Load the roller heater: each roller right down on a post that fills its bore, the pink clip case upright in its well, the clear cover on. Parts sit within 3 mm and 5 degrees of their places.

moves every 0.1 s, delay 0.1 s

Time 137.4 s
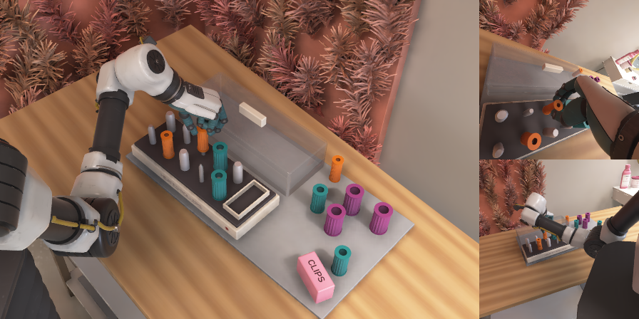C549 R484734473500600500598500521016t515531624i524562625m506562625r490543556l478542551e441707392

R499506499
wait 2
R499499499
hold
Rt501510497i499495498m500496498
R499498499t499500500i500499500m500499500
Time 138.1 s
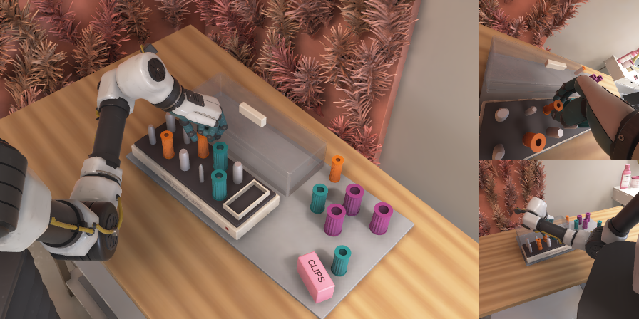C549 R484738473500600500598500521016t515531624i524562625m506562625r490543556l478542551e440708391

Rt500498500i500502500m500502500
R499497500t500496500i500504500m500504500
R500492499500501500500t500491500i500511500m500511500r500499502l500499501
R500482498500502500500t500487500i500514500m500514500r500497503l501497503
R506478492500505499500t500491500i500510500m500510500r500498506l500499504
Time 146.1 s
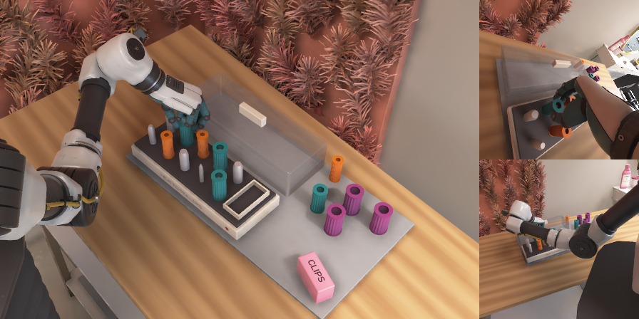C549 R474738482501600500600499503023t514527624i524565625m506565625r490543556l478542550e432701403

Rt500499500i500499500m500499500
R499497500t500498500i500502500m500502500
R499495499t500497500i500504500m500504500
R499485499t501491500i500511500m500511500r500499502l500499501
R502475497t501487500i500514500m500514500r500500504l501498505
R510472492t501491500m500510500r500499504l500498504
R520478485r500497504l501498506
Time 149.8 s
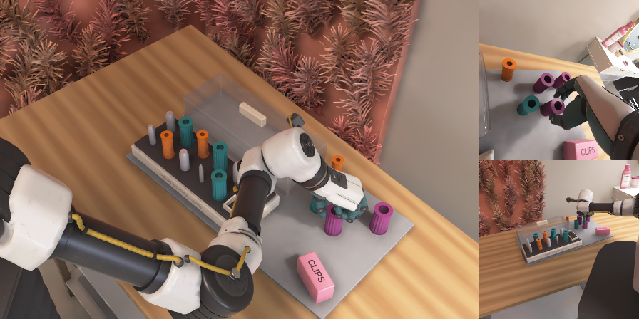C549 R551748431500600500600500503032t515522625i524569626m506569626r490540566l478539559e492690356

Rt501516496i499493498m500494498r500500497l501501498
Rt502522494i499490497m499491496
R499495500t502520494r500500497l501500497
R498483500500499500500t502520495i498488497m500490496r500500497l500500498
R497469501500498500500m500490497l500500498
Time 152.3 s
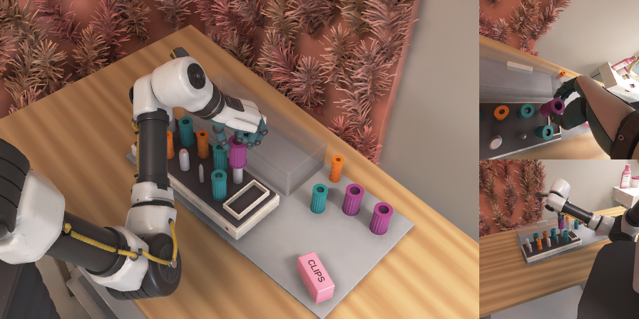C549 R502724455500600500596500529029t515524624i524568625m506567625r490543556l478541551e466706374

R499513499
R499517499
R499521499
R499521499
R499518500
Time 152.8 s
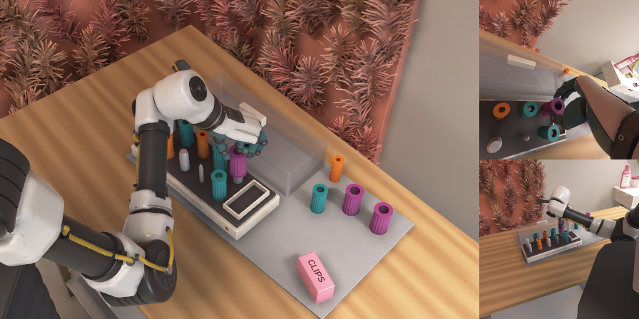C549 R503732455500600500596500529029t515524624i524568625m506567625r490543556l478541551e464708372

R499512500
Rt501521494
R499500499
R499499499
hold
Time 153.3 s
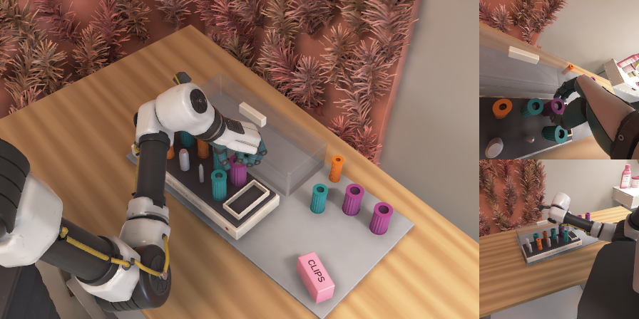C549 R503738455500600500596500529029t515524624i524568625m506568625r490543556l478541551e462709370

Rt501516496i499492498m500493497
Rt500505499i500497499m500498499
R499498499t500499500i500501500m500501500
Rt500497500i500503500m500503500
R499496500t500495500i500505500m500505500
R500488500t500489500i499513500m500512500r500498504l500499501
R504481499t500492500i499510500m500510500l501498505
R516484494t500496500m500506500r500498507l500499504
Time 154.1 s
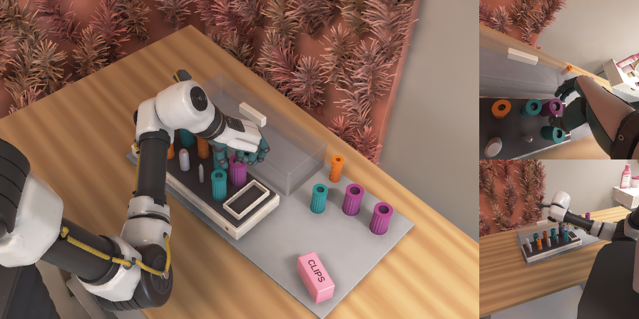C549 R503735455500600500596500529048t515515624i524578626m506577625r490542558l478541552e462709371

R531492489i500501500r500500504l500499503
R543500485r500500504l500500502
R550504483r500500502
R553506482r500500502l501500502
R552506482r500500502
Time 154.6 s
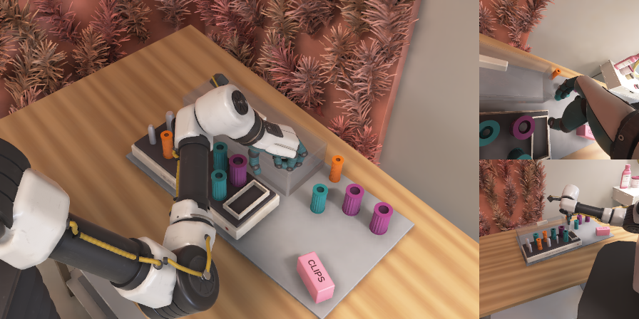C549 R523734448500600500596500529053t515513624i524581625m506580625r490541564l478540557e480700363

R551505483l500500502
R552505483r500499501
R552505483
R552506482
R552506482
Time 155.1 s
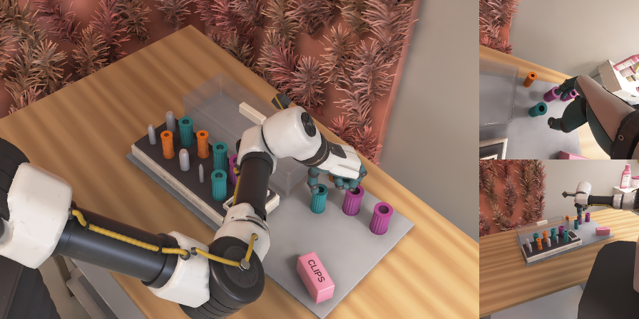C549 R548738441500600500596500529053t515513624i524581625m506580625r490540566l478540559e495686357

R551505483
R543505485
R532503489
R517501493
hold
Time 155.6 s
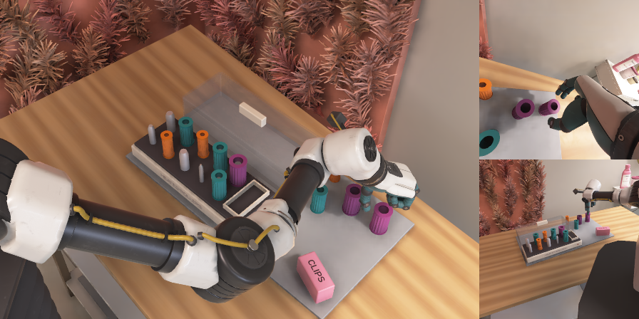C549 R574742432500600500596500529053t515513624i524581625m506580625r490540566l478540559e498681362

hold
hold
hold
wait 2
R498498501
hold
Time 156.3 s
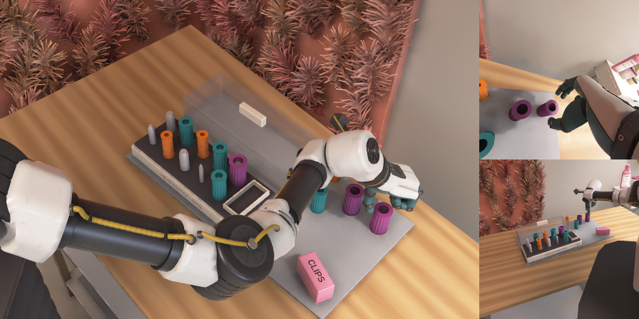C549 R574742432500600500596500529053t515513624i524581625m506580625r490540566l478540559e498681363

hold
hold
R498507499t500505500i500495500m500495500
R498515499
R498515500t500505500i500495500m500495500
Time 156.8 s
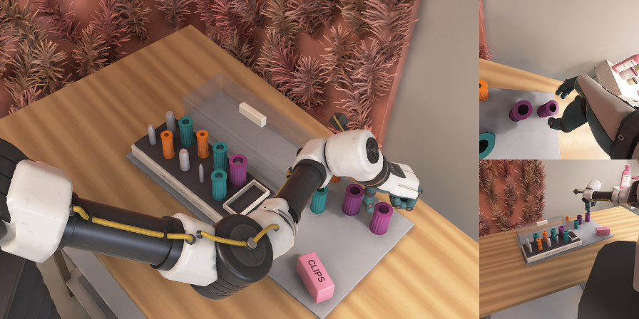C549 R574743432500600500596500529051t515514624i524580626m506579625r490540566l478540559e498682364

R498508500t500504500i500495500m500495500
R498503500500500500500t500504500i500495500m500495500
Rt500504500i500494500m500495500
Rt500504500i500494500m500495500
Rt500504500i500494500m500495500
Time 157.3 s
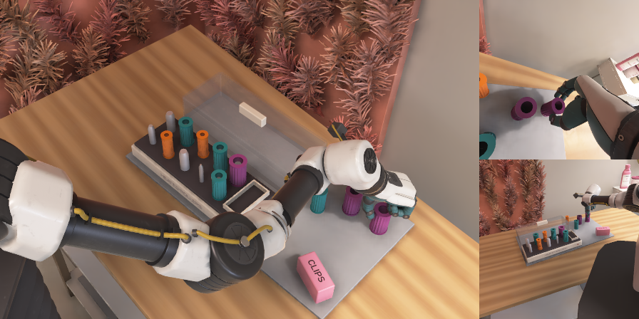C549 R574748433500600500596500529035t515521625i524571626m506571625r490540566l478540559e495684367

Rt500501500i500499500m500499500
Rt500508498i499497499m500497499r500500499l501500500
Rt501516496i499493498m500494497r500500497l501500498
R498495499t502521494i499490497m500491496
R498482499500499500500r500500497l501500497
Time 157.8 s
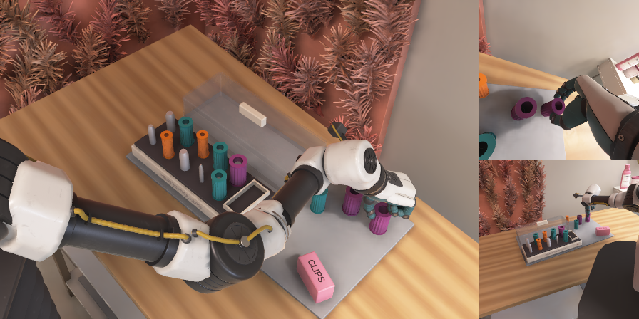C549 R574748433500600500596500529030t515523624i524568626m506569625r490540565l479540558e495684367

R497467500500498500500t502520495i499489497m500490497r500500497
R492458504500496500500r500500497l500500498
R483457508500495500500r500500497l500500498
R472459514500494500500
R462465519500493500500r500501497l500501498
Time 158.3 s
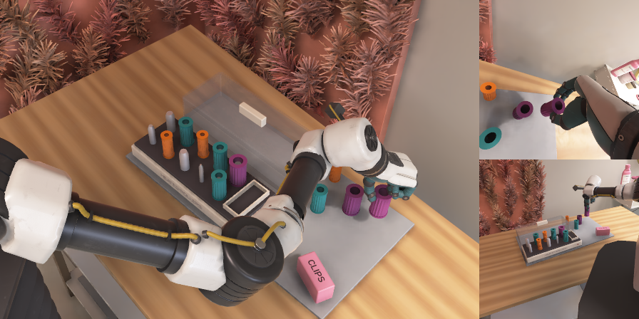C549 R571733434500600500594500534029t515524624i525567625m506568625r490540560l479540555e502675358

R454473524500492501500
R451481526500493501500
R449487528500493501500r500501498l500501498
R448490528500493501500
R449492528500492500500
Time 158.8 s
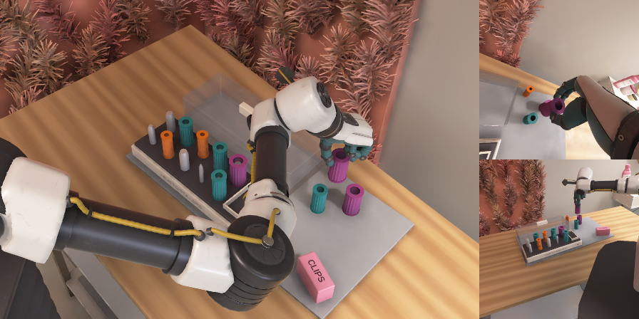C549 R548721446500600500589500545029t515524624i525567625m506568625r490541557l478541552e503673356

R448493528500492500500r499502499
R448493528500493500500
R448493528500493500500
R448493528500493500500
R448493528500492501500
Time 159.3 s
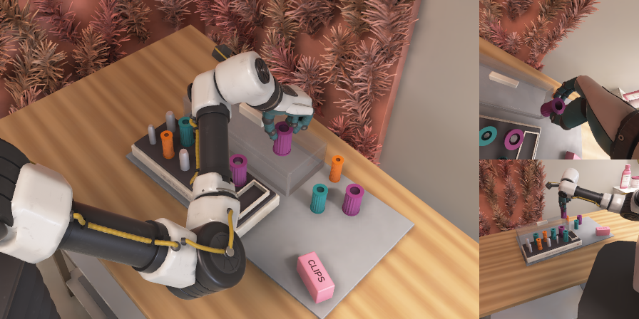C549 R524718459500600500583500555029t515524624i525567625m506568625r490543556l478542551e487693369

R448493528500492501500
R448493528500493500500
R449493527500493500500
R449493527500493500500
R449495527500493500500
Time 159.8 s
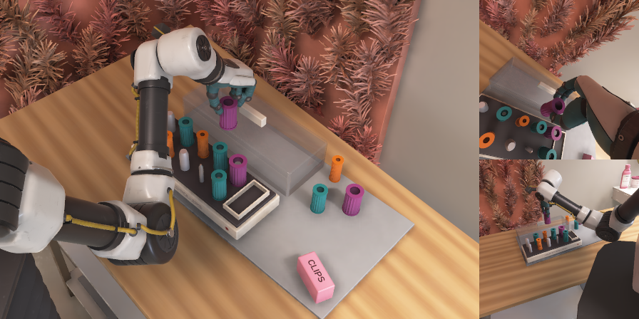C549 R495715475500600500574500567029t515524624i525567625m506568625r490543556l478542551e461703388

R448498527500492500500
R450505526500492500500
R455511523500493500500
R468518516501495500500
R482520508501496500500
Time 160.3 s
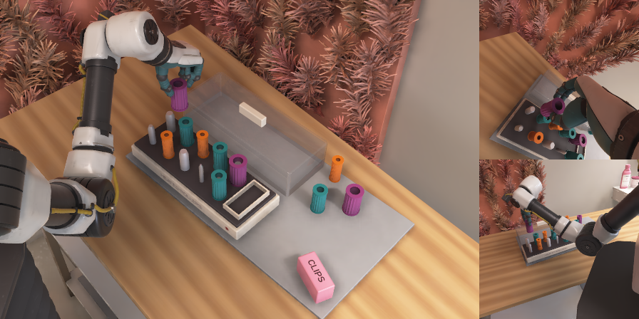C549 R469717489500600499565501576029t515524624i525567625m506568625r490543556l478542551e437703400

R492515502
hold
hold
hold
hold
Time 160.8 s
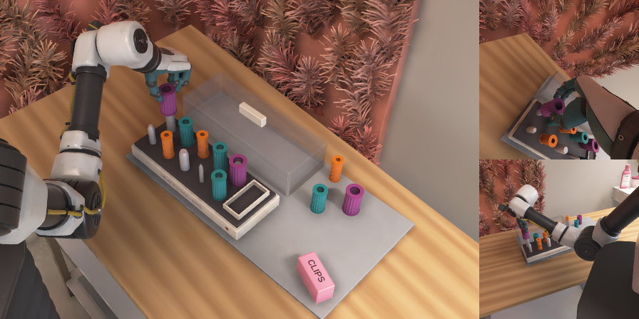C549 R465723491500600500562500578029t515524624i525567625m506568625r490543556l478542551e433704399

hold
Rt503520495i498489497
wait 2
R500500499
R500502499
R500506499
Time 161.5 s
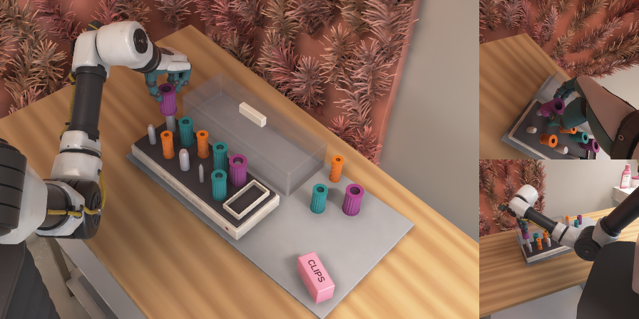C549 R465723491500600500562500578029t516524624i524567625m506568625r490543556l478542551e433704399

R499509499
R499513498
R499517498
R499520499
R499521499
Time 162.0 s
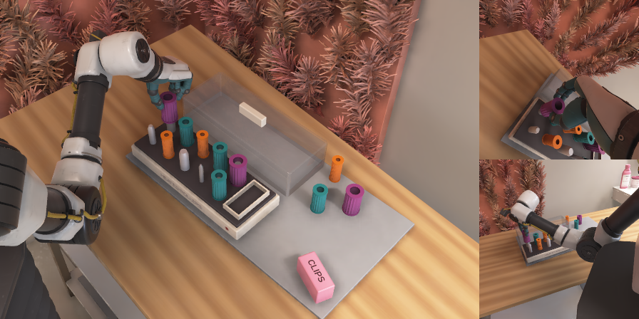C549 R465730491500600500562500579029t516524624i524567625m506568625r490543556l478542551e433705397

R499517499
R499512499
R499505499
hold
hold
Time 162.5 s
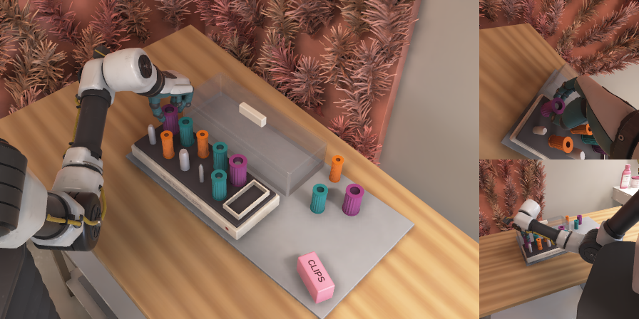C549 R465738491500600500562500578029t516524624i524567625m506568625r490543556l478542551e433706395

Rt501510498i499494499m500495499
R499498499t500499500i500499500m500499500
Rt500498500i500502500m500502500
R499495499t500496500i500504500m500504500
R500484498t500494500i500509500m500508500r500499502l500499501
R503473498t499495500i499508500r501497503l501497503
R514471495t499498500i499504500m500504500r500498506l501498505
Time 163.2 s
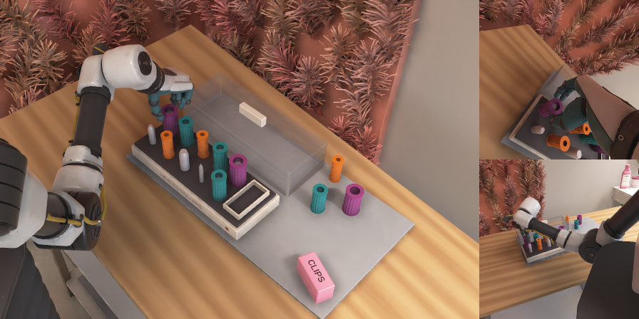C549 R465735491500600500562500578042t516518624i525574626m506575626r490542557l478541552e433706395

R526476491r500499504
R540487487l500500502
R549497484r500500502l500500502
R554502483
R553503483r500500502
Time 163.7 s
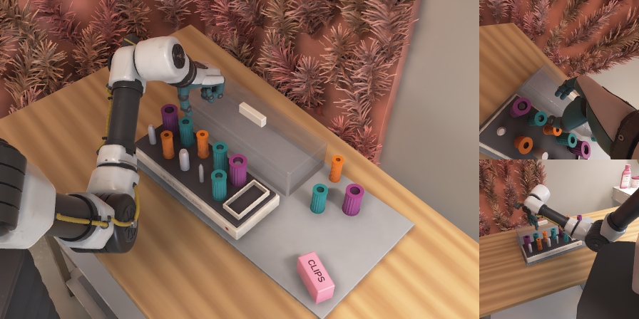C549 R484728485500600500562500579045t515517624i524576626m506577626r490540562l478539557e448705393

R552504482r500500502l500500502
R552504482r500500502
R553504482r500500502
R554503483l501500501
R553504483r500500501
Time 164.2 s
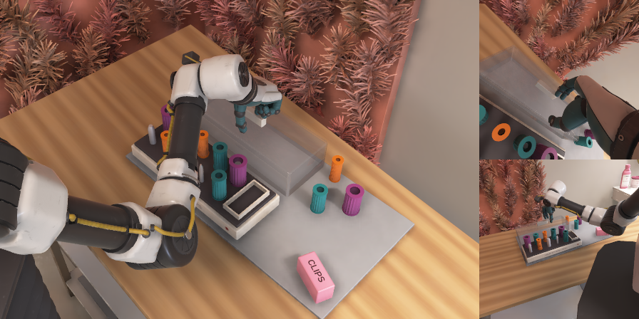C549 R513731477500600500562500579045t515517624i524576626m506577626r490540565l478539559e471700383

R552504483
R553504482
R553504483
R552506484
R548510484
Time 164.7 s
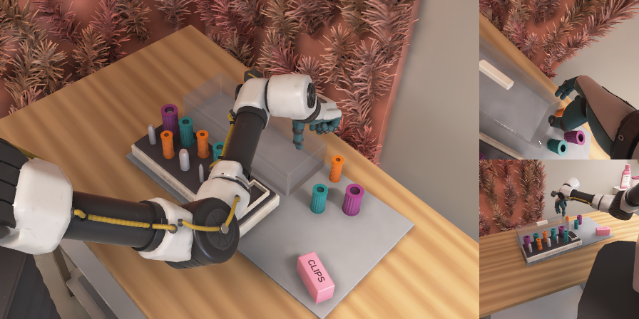C549 R541734469499600500562501579045t515517624i524576626m506577626r490540566l479539560e487690378

R536515488
R521518492
R507512497
R501503499
R498498499
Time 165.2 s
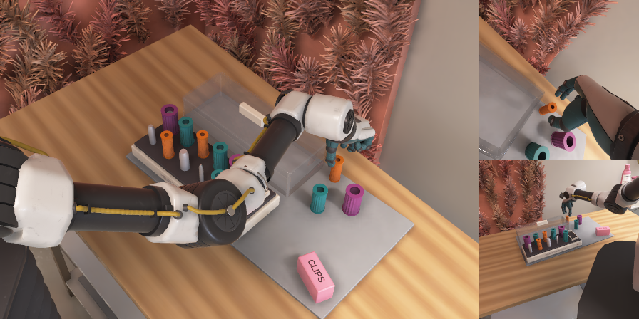C549 R555742465499600500562500579045t515517624i524576626m506577626r490540566l479539560e489685383

hold
hold
R498507499t500505500i500494500m500495500
R498514499
R498514499t500505500i500494500m500495500
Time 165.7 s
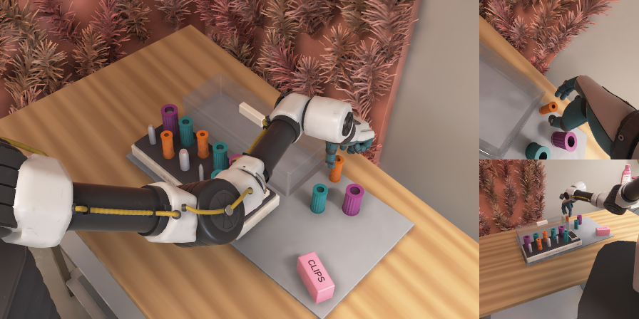C549 R555744465500600500562500579040t515519624i524573626m506574626r490540566l479539560e488685384

R498508499t500504500i500494500m500495500
Rt500504500i500494500m500495500
R498499499t500504500i500494500m500494500
Rt500504500i500494500m500494500
Rt500504500i500494500m500494500
